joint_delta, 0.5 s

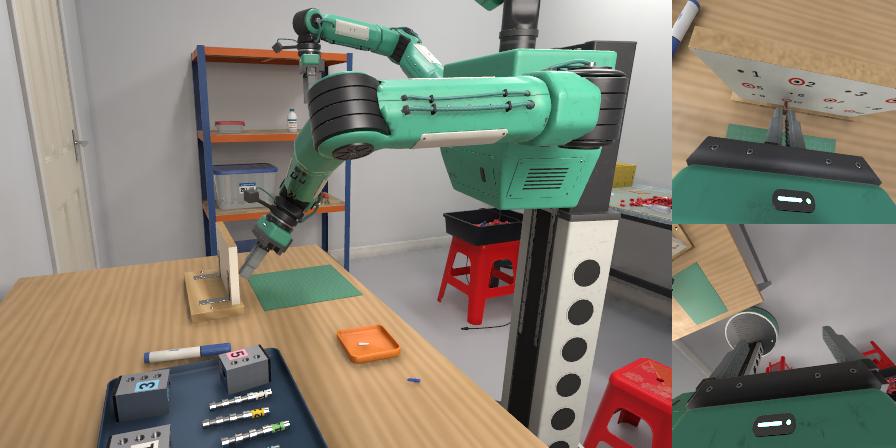R joints -5 118 22 110 -59 94 -152, 443 -444 417, 0 0 -100, 0 -100 0, 110. L joints 90 10 -116 96 -132 75 -66, 631 -3 56, 59 13 -80, 22 -98 0, 6. Torso joints 641. Base. Camera 588 904 406, -16 -95 -26, -99 17 1

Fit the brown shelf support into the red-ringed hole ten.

R499501500499500500500500 L500501500489502492491494 B500500500
